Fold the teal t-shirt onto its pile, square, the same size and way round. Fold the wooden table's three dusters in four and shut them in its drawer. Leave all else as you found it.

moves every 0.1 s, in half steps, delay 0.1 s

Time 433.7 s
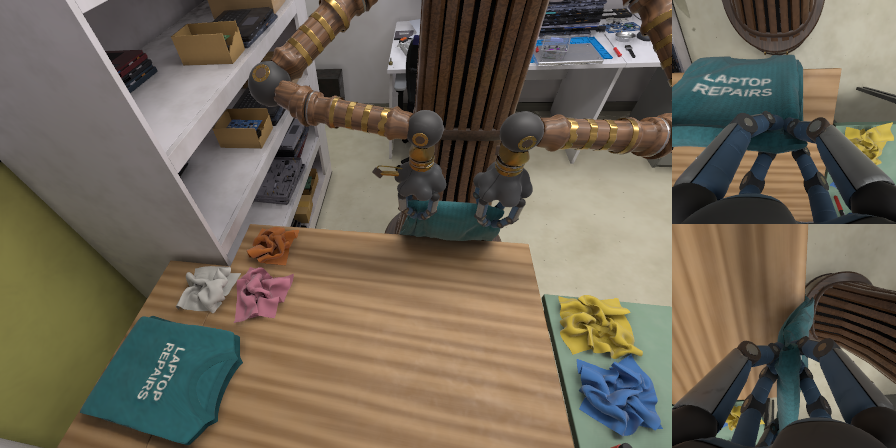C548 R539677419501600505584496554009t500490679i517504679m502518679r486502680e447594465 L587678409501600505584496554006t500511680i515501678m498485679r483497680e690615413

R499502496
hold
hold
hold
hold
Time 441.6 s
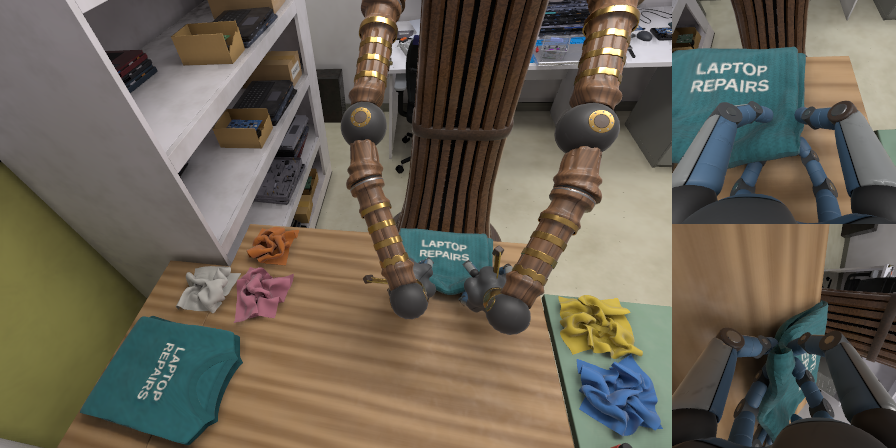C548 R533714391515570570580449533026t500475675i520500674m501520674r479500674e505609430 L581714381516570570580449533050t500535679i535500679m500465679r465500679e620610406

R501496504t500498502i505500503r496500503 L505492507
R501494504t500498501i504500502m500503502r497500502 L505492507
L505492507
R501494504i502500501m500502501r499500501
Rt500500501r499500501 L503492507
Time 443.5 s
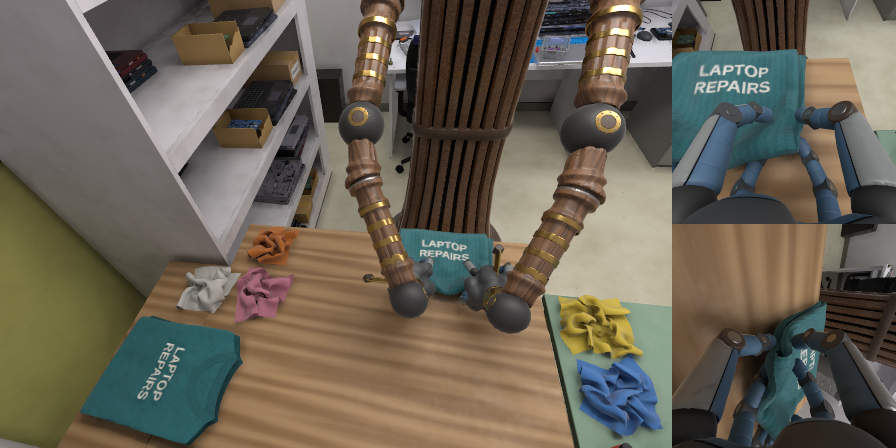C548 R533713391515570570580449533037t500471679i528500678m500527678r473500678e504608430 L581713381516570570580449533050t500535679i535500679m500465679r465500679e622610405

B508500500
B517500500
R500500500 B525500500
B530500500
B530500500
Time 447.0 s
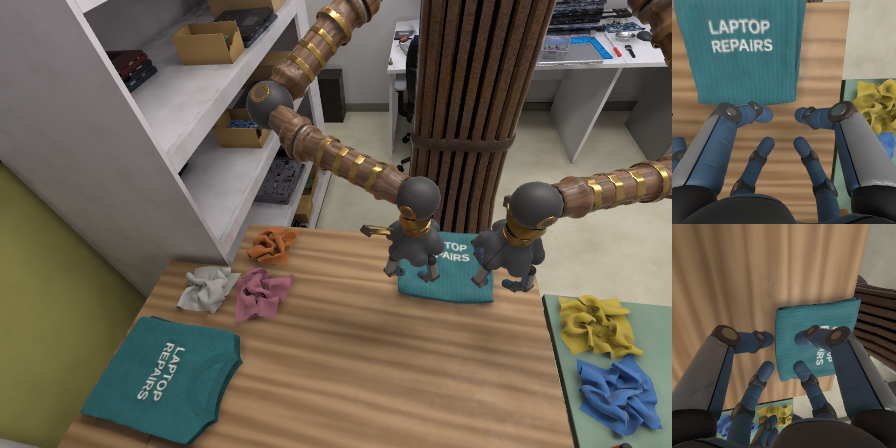C548 R529679377503599514584490553050t500465679i534500679m500535679r465500678e452593435 L578679367503599515584490553050t500535679i535500679m500465679r465500679e675608385

R505472521483500503500 L505472519483500503500e520490499
R503474519485500504500 L505474519485500504500
R504480515488500502500 L504480515488500502500
R505490509 L502490511494500501500
hold
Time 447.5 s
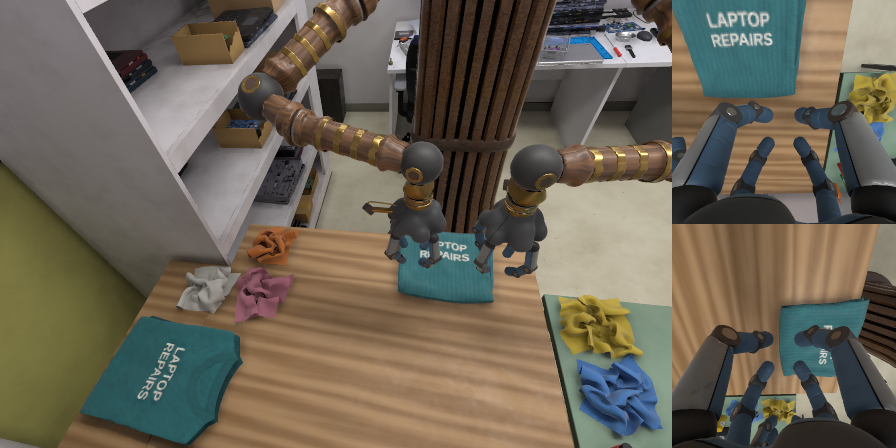C548 R530673381500600500584500554050t500466679i534500679m500535679r465500678e446590441 L579672370500600500584500554050t500535679i535500679m500465679r465500679e682607386

hold
hold
hold
hold
L500500502
R500500502 L500502500
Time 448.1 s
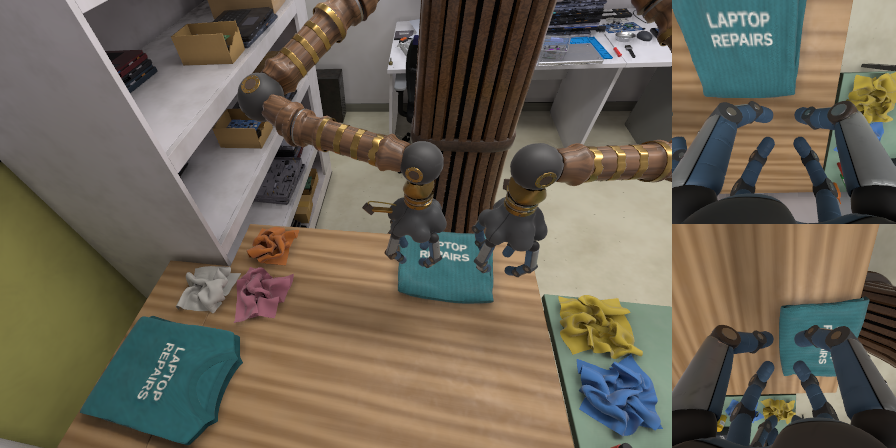C548 R530673381500600500584500554050t500466679i534500679m500535679r465500678e446590441 L579672370500600500584500554050t500535679i535500679m500465679r465500679e682607387

hold
hold
hold
B498500500
B492500500
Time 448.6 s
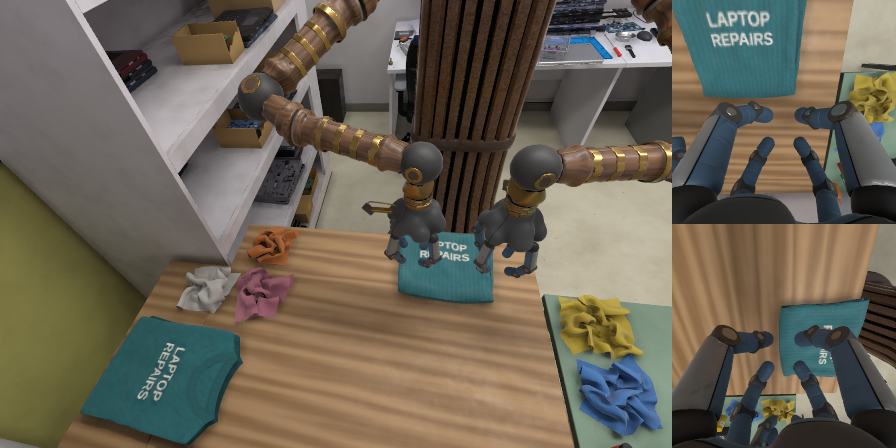C548 R530673381500600500584500554050t500466679i534500679m500535679r465500678e446590441 L579673370500600500584500554050t500535679i535500679m500465679r465500679e682607387

L502498502 B483500500
B473500500
B464500500
B457501500
B451501501
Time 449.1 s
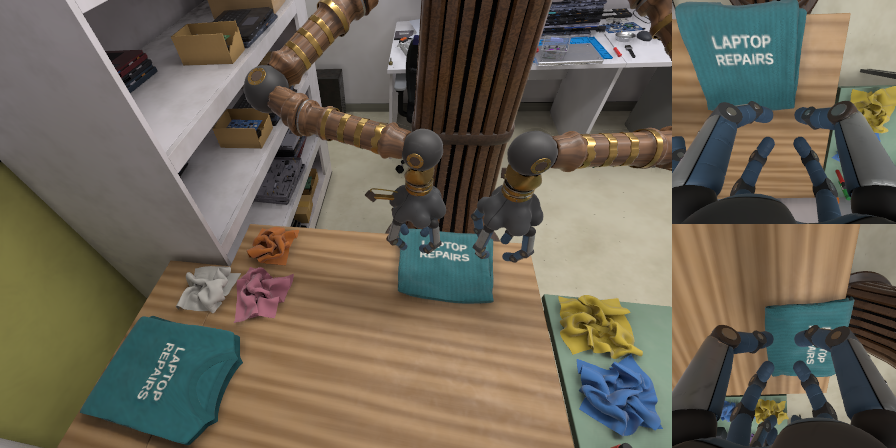C548 R533673394500600500584500554050t500466679i534500679m500535679r465500678e448590452 L582673383500600500584500554050t500535679i535500679m500465679r465500679e684607398

B445500501
B440500500
B436501500
B434501500
B433500500
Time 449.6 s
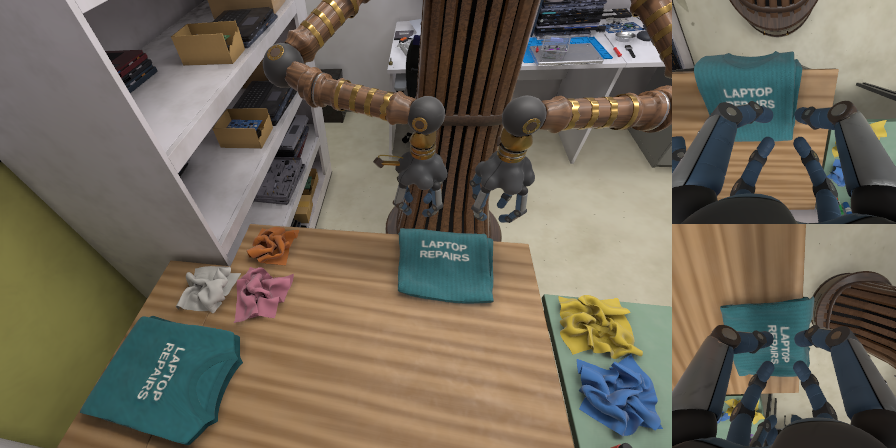C548 R540673426500600500584500554050t500466679i534500679m500535679r465500678e455590482 L589673415500600500584500554050t500535679i535500679m500465679r465500679e691607428

B432500500
B433501501
R502500500 B436501501
B440500500
B444500500
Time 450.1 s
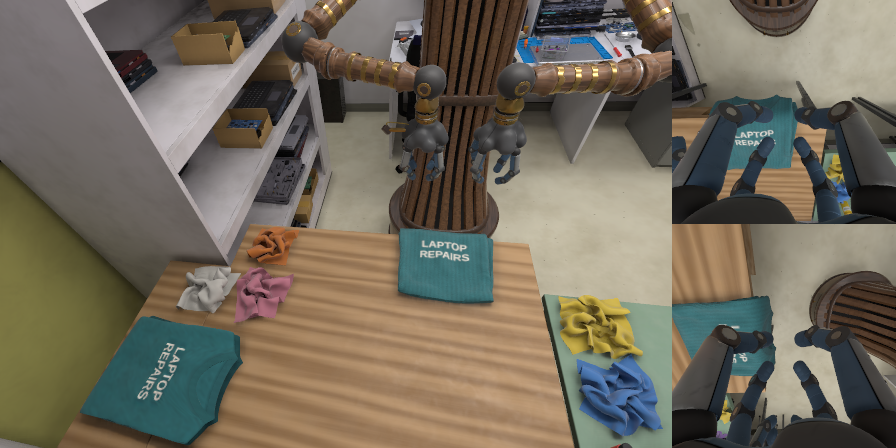C548 R549673462500600500584500554050t500466679i534500679m500535679r465500678e463591518 L597673451500600500584500554050t500535679i535500679m500465679r465500679e699607465

B450501500
B457501500
B465500500
B473500501
B481500501
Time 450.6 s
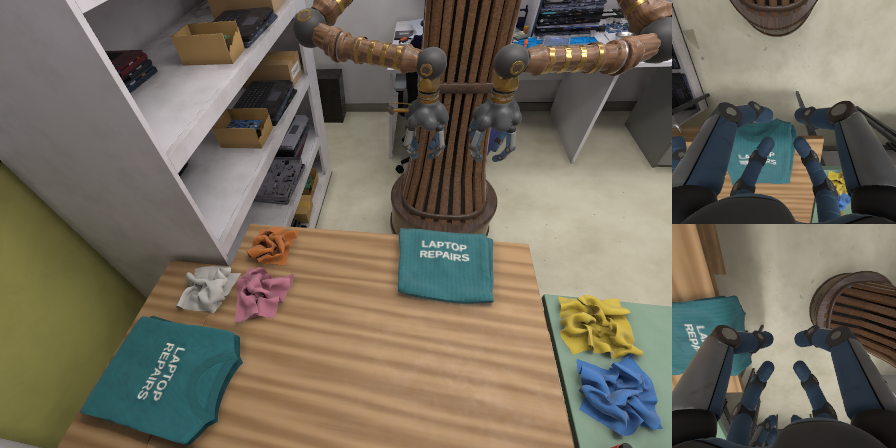C548 R554673486500600500584500554050t500466679i534500679m500535679r465500678e469591544 L602673475500600500584500554050t500535679i535500679m500465679r465500679e705607490

B490500500
hold
hold
hold
hold
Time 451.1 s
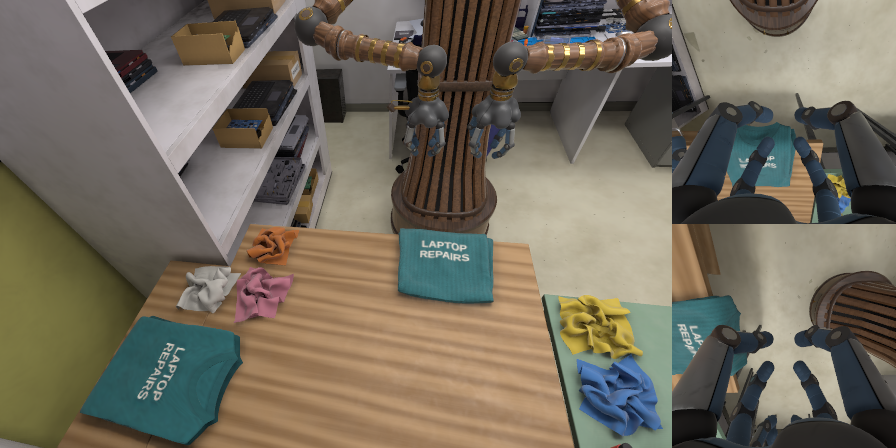C548 R555674488500600500584500554050t500466679i534500679m500535679r465500678e470591549 L603673478500600500584500554050t500535679i535500679m500465679r465500679e706607496

hold
hold
hold
hold
hold
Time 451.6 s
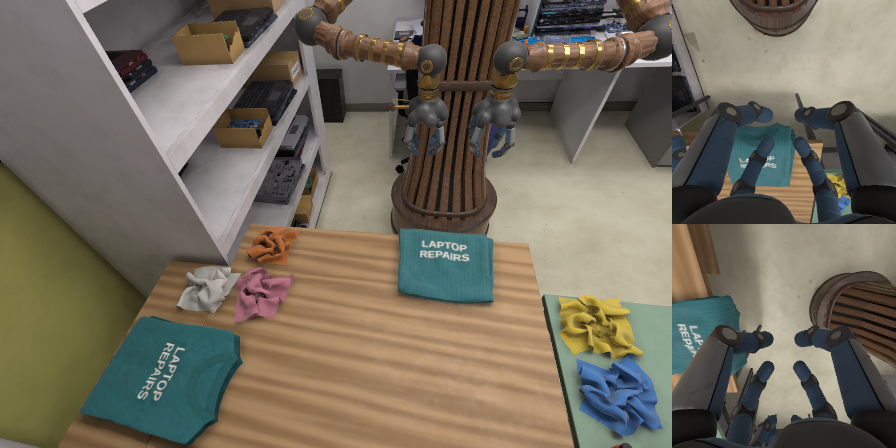C548 R555673489500600500584500554050t500466679i534500679m500535679r465500678e470591549 L603673479500600500584500554050t500535679i535500679m500465679r465500679e706607496

R502502502 L502502502
R502510502e502512498 L502510502e498510500
R502520502e502524498 L502520502e498524498
R500532502e501536496 L502532502e498536498
R500542502e502542498 L500542502e498542500
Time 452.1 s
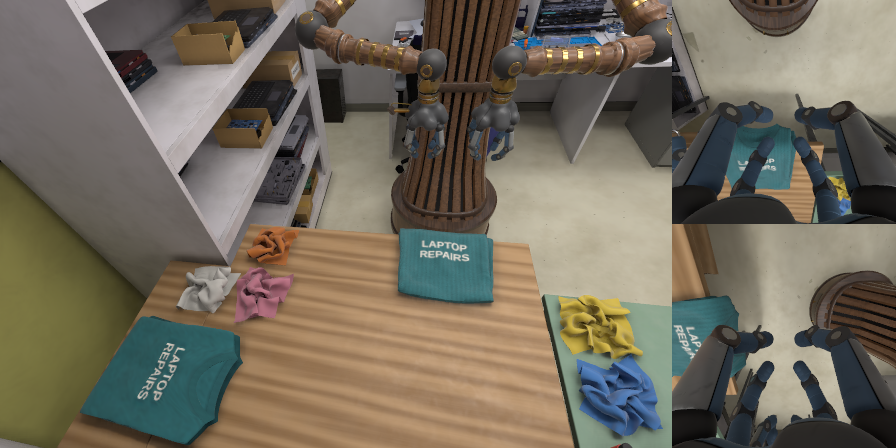C548 R555677489500600500584500554050t500466679i534500679m500535679r465500678e470593549 L603677479500600500584500554050t500535679i535500679m500465679r465500679e706609496

R502550502e504546499 L500552502e498544502
R502546502e504544499 L502546502e498542502
R502540502e502540498 L502538502e498540500
R500536502e503538496 L502536502e498538498
R500538502e503540496 L502538502e498540498
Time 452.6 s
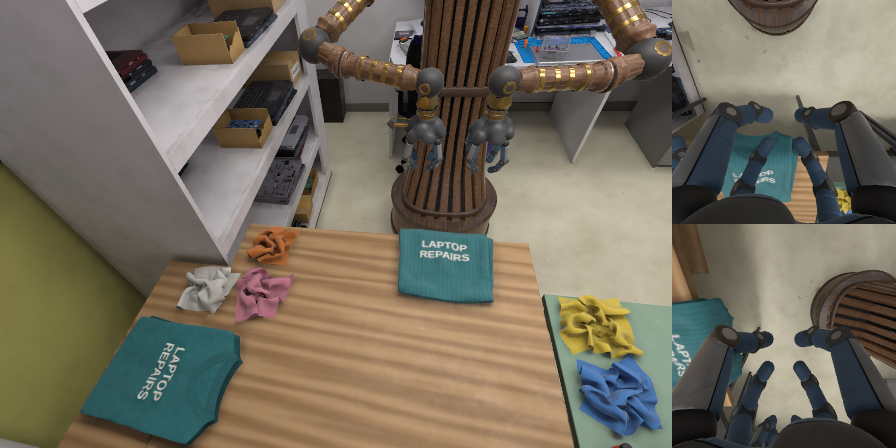C548 R555690489500600500584500554050t500466679i534500679m500535679r465500678e471605549 L603689479500600500584500554050t500535679i535500679m500465679r465500679e706621496

R502538500e503542496 L502538500e498542500
R502538500e503542496 L500540500e498540500
R502536502e502540498 L500536502e496538497
R500536502e502538498 L502534502e498538498
R500536502e503538496 L502536502e498538498
